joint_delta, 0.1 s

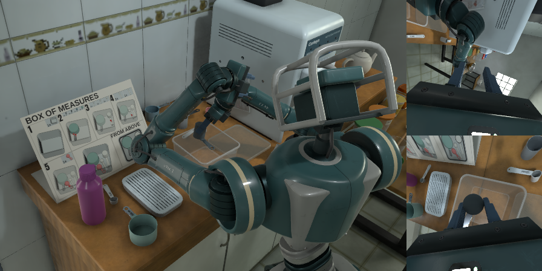R joints 70 6 -56 89 -119 90 25, 502 93 174, 26 44 -86, 72 -68 -13, 41. L joints 78 22 -21 129 -98 97 120, 347 31 419, 42 -79 -45, 19 -41 89, 42. Torso joints 329. Base. Camera -498 576 956, 72 -35 -59, -40 -92 6

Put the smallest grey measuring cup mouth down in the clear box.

R531470463465486530490492 B500500500
